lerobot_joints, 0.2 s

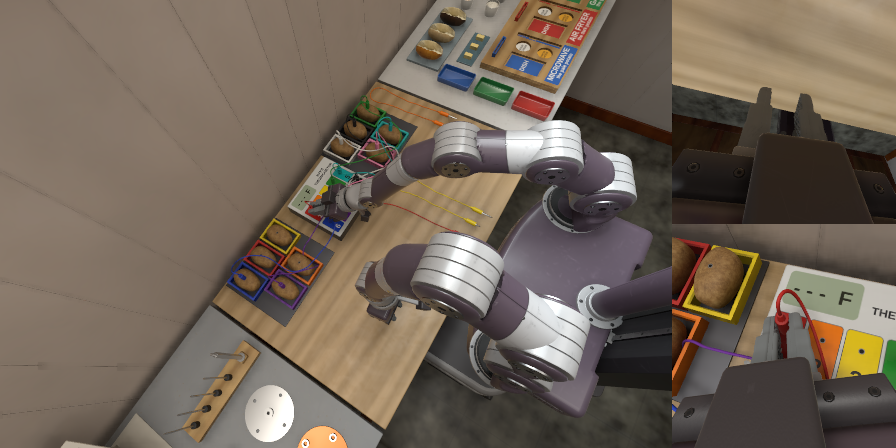R joints -24 54 28 67 0 -21 -2, 641 67 69, 72 32 -61, 42 -91 3, 11. L joints 5 12 32 119 0 29 0, 293 209 117, -20 -2 -98, 10 -100 0, 25. Torso joints 776. Base. Camera 247 344 1017, 30 -26 -92, -83 -54 -12
{"right_j1.pos": -23.7, "right_j2.pos": 54.2, "right_j3.pos": 27.8, "right_j4.pos": 67.1, "right_j5.pos": -0.3, "right_j6.pos": -21.3, "right_j7.pos": -1.9, "right_grip.pos": 12, "left_j1.pos": 5.1, "left_j2.pos": 11.7, "left_j3.pos": 32.4, "left_j4.pos": 118.8, "left_j5.pos": 0.2, "left_j6.pos": 28.8, "left_j7.pos": 0.4, "left_grip.pos": 27, "t1.pos": 775.9, "forward.pos": 0.0, "left.pos": 0.0, "turn_left.pos": 0.0}

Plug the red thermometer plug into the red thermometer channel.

{"right_j1.pos": -23.7, "right_j2.pos": 56.1, "right_j3.pos": 27.6, "right_j4.pos": 66.0, "right_j5.pos": 0.4, "right_j6.pos": -20.2, "right_j7.pos": -2.6, "right_grip.pos": 0, "left_j1.pos": 5.1, "left_j2.pos": 11.8, "left_j3.pos": 32.2, "left_j4.pos": 118.6, "left_j5.pos": 0.2, "left_j6.pos": 29.1, "left_j7.pos": 0.4, "left_grip.pos": 27, "t1.pos": 774.9, "forward.pos": -0.1, "left.pos": -0.1, "turn_left.pos": 0.0}
